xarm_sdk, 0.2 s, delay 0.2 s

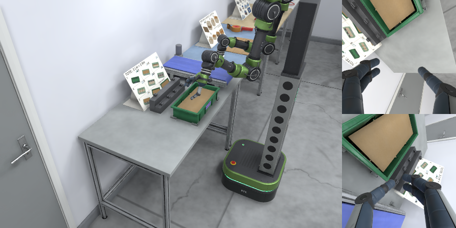R 456 132 1073, 44 63 -64, 34 54 77, 15, tips 0 -17 146, 12 15 146, -12 15 146. L 367 585 1150, 58 14 -80, -68 63 -38, 82, tips 0 50 146, 12 -49 147, -12 -49 147. Base. Camera -273 1915 2032, 41 -70 -58, -87 -50 -1
right.set_servo_cartesian([456.4, 132.2, 1073.0, 129.9, 1.4, 146.0])
right.set_gripper_position(102)
right.move_thumb(0.0, -17.2, 145.8)
right.move_index(11.5, 15.1, 146.4)
right.move_middle(-11.5, 15.2, 146.5)
left.set_servo_cartesian([367.1, 585.0, 1149.8, -154.5, 27.5, -120.2])
left.set_gripper_position(549)
left.move_thumb(0.0, 49.9, 145.5)
left.move_index(11.5, -48.9, 146.7)
left.move_middle(-11.5, -48.6, 147.0)
base.move(0.0, 0.0, 0.0)

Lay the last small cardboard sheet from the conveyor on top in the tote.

right.set_servo_cartesian([456.2, 132.3, 1076.0, 130.8, 0.4, 145.6])
right.set_gripper_position(101)
right.move_thumb(0.0, -17.3, 145.4)
right.move_index(11.5, 15.3, 146.5)
right.move_middle(-11.5, 15.3, 146.4)
left.set_servo_cartesian([366.3, 584.4, 1150.3, -154.5, 27.6, -120.2])
left.set_gripper_position(548)
left.move_thumb(0.0, 49.6, 145.5)
left.move_index(11.5, -49.6, 147.0)
left.move_middle(-11.5, -48.2, 147.0)
base.move(0.0, 0.1, 0.0)
